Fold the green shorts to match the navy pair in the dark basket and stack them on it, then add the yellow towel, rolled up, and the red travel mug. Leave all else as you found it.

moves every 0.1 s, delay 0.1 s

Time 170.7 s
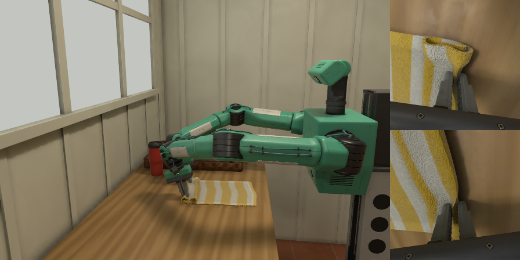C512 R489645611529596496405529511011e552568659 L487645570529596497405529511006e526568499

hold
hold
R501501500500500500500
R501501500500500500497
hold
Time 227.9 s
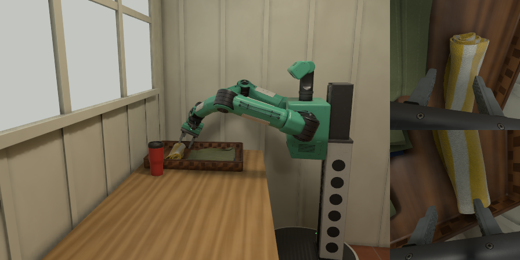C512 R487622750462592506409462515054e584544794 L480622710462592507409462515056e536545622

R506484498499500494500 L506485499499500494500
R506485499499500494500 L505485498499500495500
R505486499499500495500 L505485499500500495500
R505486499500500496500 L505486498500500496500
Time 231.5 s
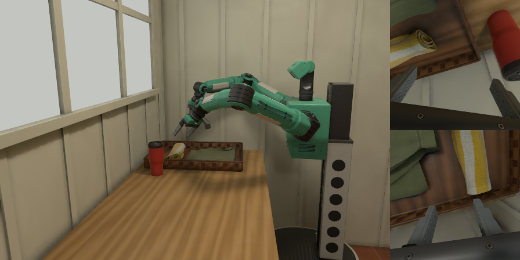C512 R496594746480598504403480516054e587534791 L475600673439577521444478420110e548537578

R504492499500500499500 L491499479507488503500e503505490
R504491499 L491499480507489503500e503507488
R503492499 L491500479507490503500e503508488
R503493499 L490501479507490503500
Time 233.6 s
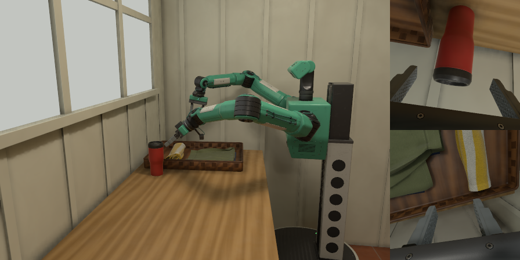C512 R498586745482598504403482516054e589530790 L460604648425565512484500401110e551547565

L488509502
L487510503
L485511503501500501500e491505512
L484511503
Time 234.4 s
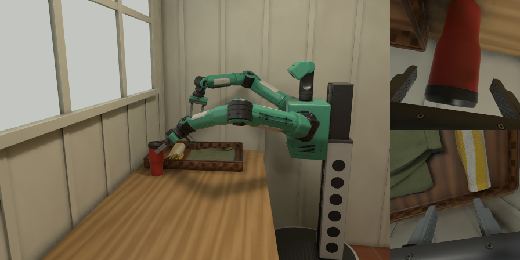C512 R498586745482598504403482516054e589530790 L447614650424564512484500401110e545552573

L489508502
L491507501
L494504501
hold
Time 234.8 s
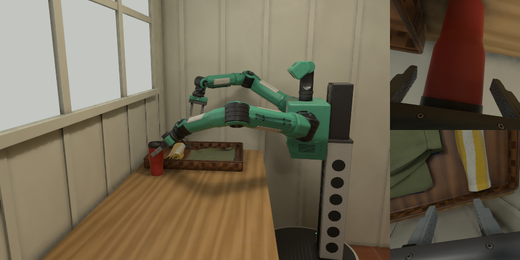C512 R498586745482598504403482516054e589530790 L442618651424564512484500401110e542555576

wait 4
L501498501
hold
hold
hold
L501499501500500500460
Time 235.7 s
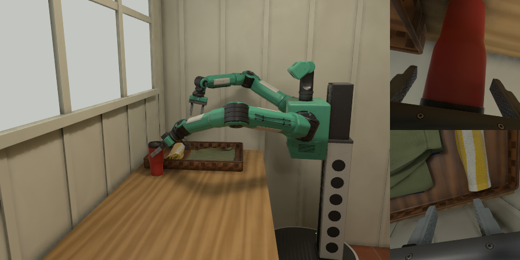C512 R498586745482598504403482516054e589530790 L442618651424564512484500401110e542555576

L501499501500500500460
L501499500500500500462
hold
hold
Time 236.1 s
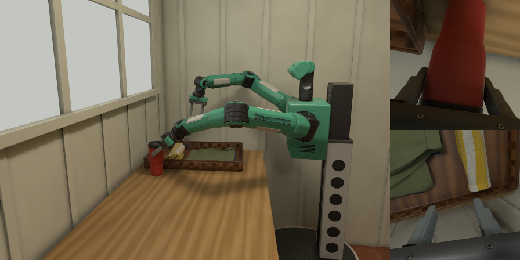C512 R498586745482598504403482516054e589530790 L442618651424564512484501401078e542555576

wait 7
L502494501
L502489501e500494503
L501484501e501491503
L501483501
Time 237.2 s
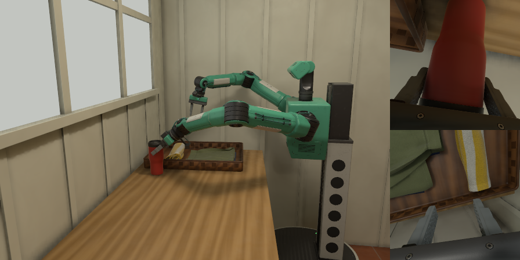C512 R498586745482598504403482516054e589530790 L442615651424564512484501401078e543552576

L501483501
L501483501
L502484501
L502483501
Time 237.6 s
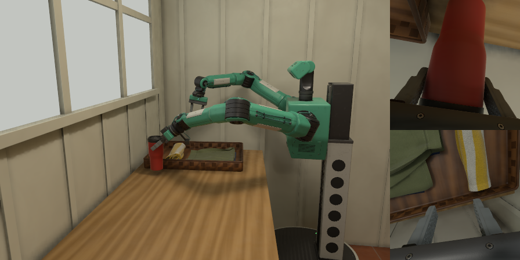C512 R498586745482598504403482516054e589530790 L442609652425564512484500401078e544550576

L502483502
L501484502
L501485504
L501484506e499493507
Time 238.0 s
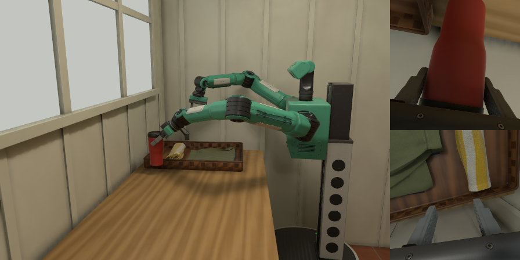C512 R498586745482598504403482516054e589530790 L442604652425564512484501401078e544548576

L500483510e497493511
L500483514e496493514
L500487517e495494516
L500489518
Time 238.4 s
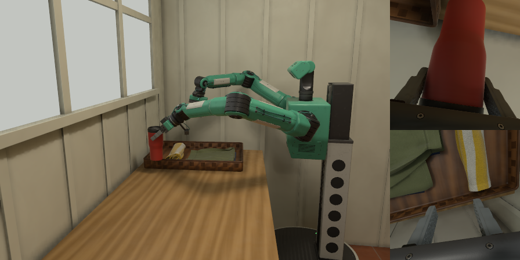C512 R498586745482598504403482516054e589530790 L442597658425564512484501401078e544544580

L500492519500500501500
L500495518
L501498519
L501498520
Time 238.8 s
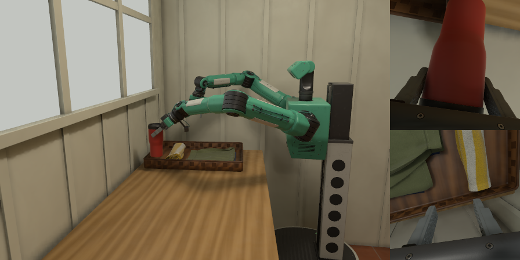C512 R498586745482598504403482516054e589530790 L441596665424564512484501401078e541544586

L501498521
L501498521e493499521
L501498521e494499521
L501497520e494501520
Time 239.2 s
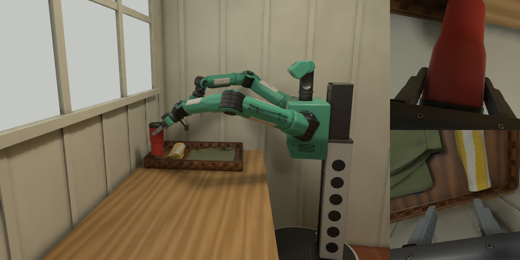C512 R498586745482598504403482516054e589529790 L441596674424564513484501401078e539543594

L501498519e494503519
L500498518e495501519
L500500516
L501503515
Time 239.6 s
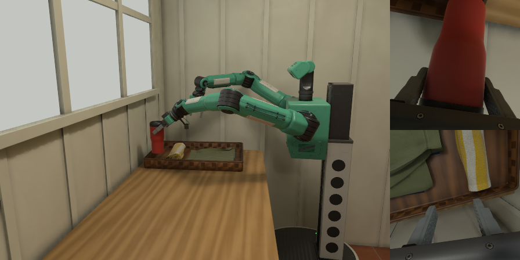C512 R498586745482598504403482516054e589529790 L441596682424564513484501401078e538543601

L501507514
L500511513
L500513510
L501514508
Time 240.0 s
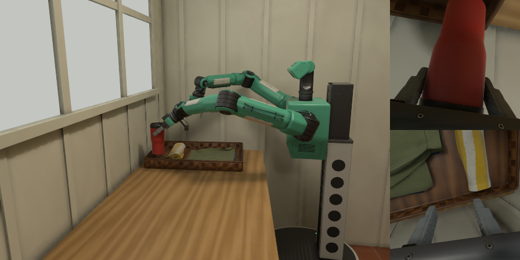C512 R498586745482598504403482516054e589530790 L440601688424564513484501401078e536546606

L502513504
L502512501
L502511500
L501511499e497506505
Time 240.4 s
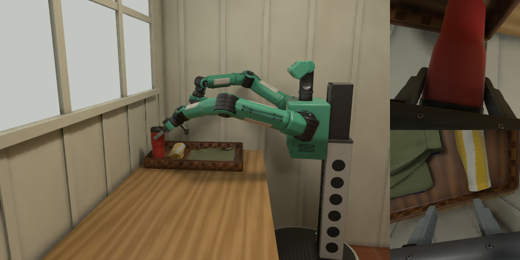C512 R498586745482598504403482516054e589529790 L441607689424564513484501401078e535549607

L501511500e498504506
L502511500e497507505
L502510500
L501508500
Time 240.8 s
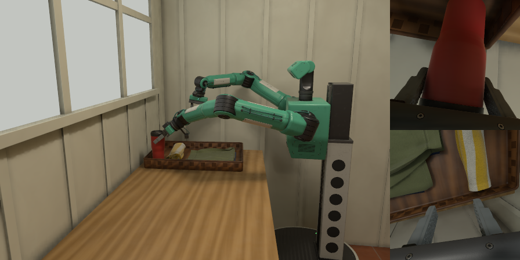C512 R498586745482598504403482516054e589529790 L441612689424564513484501401078e534551607

L502505500
hold
hold
L501497499
hold
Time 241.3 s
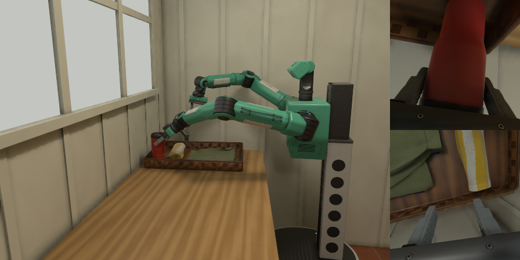C512 R498586745482598504403482516054e589529790 L441614689424564513484501401078e534552608

L501499500
L501501500
L502502500
L502501500
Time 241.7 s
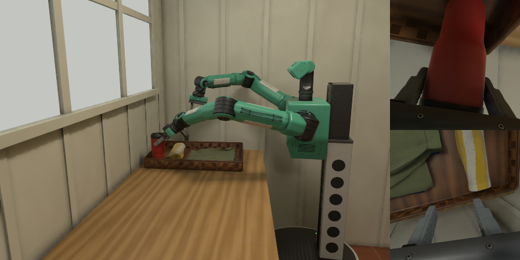C512 R498586745482598504403482516054e589529790 L441615689424564513484501401078e534552608

L502501500
L501502500
L501502500
L501502500
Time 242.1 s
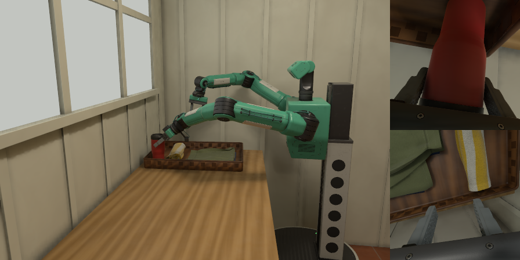C512 R498586745482598504403482516054e589529790 L440616689424564513484501401078e533553608

L502502500
L502498500
hold
hold
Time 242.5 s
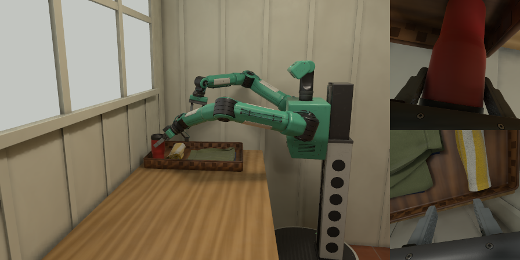C512 R498586745482598504403482516054e589530790 L441616689424564513484501401078e533553608

hold
hold
hold
L501499500500500500532
hold
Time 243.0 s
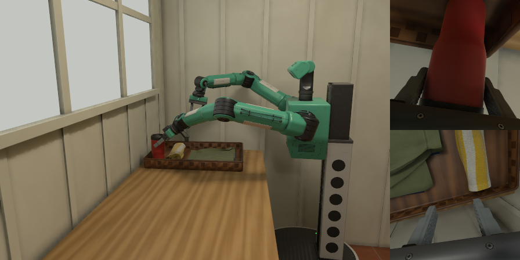C512 R498586745482598504403482516054e589529790 L441616689424564513484501401081e533553608

hold
hold
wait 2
L502498499
L507494499
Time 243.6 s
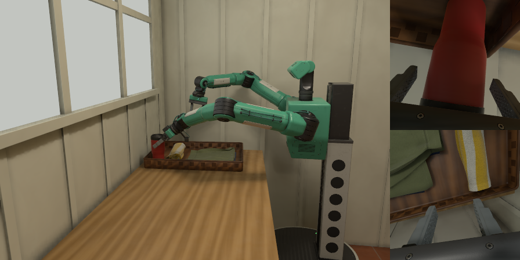C512 R498586745482598504403482516054e589530790 L441616689424564513484501401110e533553608

L513489498
L517485497
L518484497
L520484497
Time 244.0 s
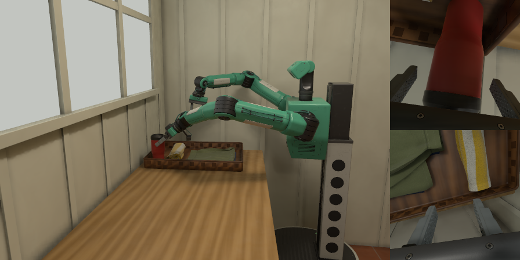C512 R498586745482598504403482516054e589529790 L446612688424564513484501401110e535550603

L521482497e506486492
L523480496
L524479497
L525480496500500499500
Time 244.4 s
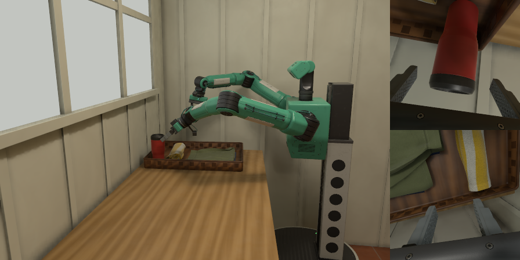C512 R498586745482598504403482516054e589530790 L453606687424564513484501401110e537545600

L525481496499500498500
L525482496499500495500e508486494
L525484496498500491500e508486495
L526485495498500488500e507488495
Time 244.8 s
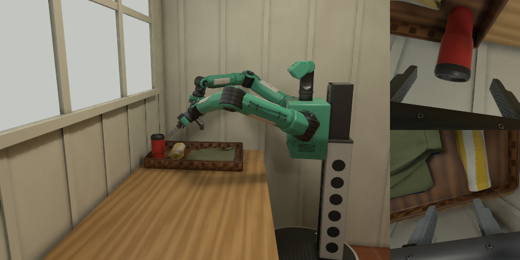C512 R498586745482598504403482516054e589530790 L465597685427567512484500401110e542537594

L526485495498500487500e506490496
L525486495498500488500e505492496
L524486495498500488500e504493497
L523488494498500488500e504494497
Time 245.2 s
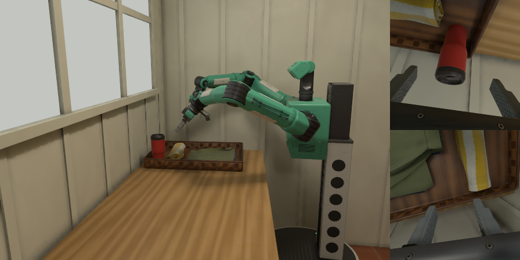C512 R498586745482598504403482516054e589529790 L475591683441580510484500401110e545533591

L522488494498500489500
L521489495498500489500
L520490495498500489500
L519492495499500490500
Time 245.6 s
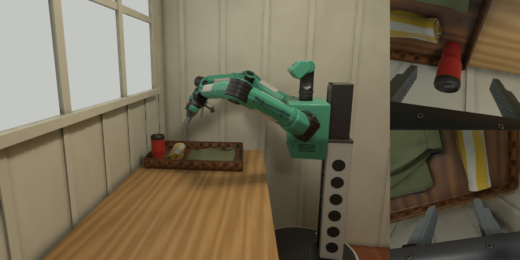C512 R498586745482598504403482516054e589530790 L484587680455589507484500401110e546531590

L518493495499500491500
L516494495498500491500
L514494496498500492500
L513495497499500493500
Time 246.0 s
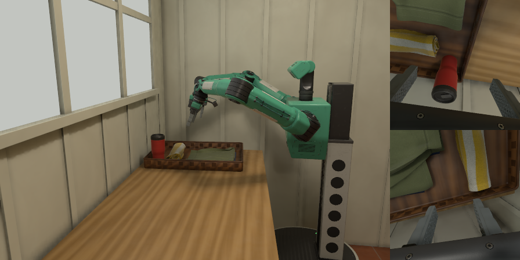C512 R498586745482598504403482516054e589530790 L490584678466594506483500401110e547531589

L511496496499500493500
L507498497
L503499499
Le500498503
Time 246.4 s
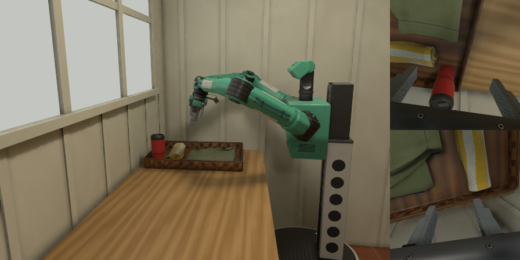C512 R498586745482598504403482516054e589530790 L494583677474597504483500401110e547531589

hold
hold
hold
hold
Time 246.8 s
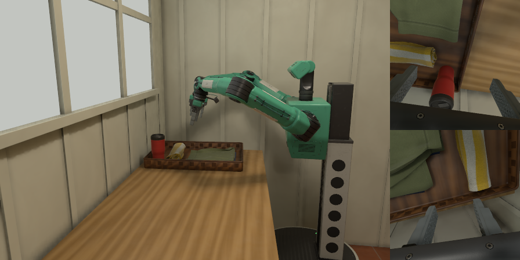C512 R498586745482598504403482516054e589530790 L494583677474597504483500401110e547530589

L501500500
L501500500
L501500499
hold
hold
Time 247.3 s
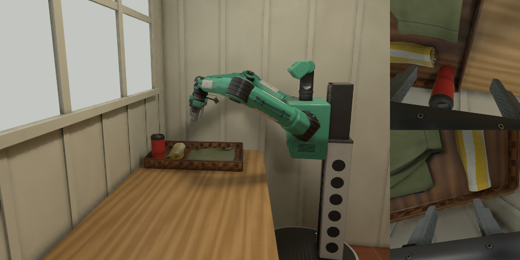C512 R498586745482598504403482516054e589530790 L494583676474597504483500401110e547530589

hold
hold
hold
hold
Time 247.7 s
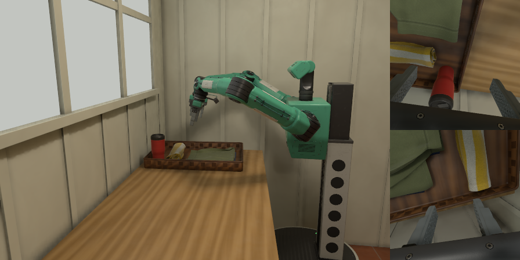C512 R498586745482598504403482516054e589530790 L494583676474597504483500401110e547530589

hold
hold
hold
hold
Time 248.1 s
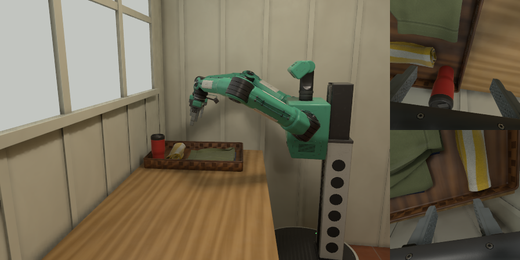C512 R498586745482598504403482516054e589530790 L494583676474597504483500401110e547530589

done
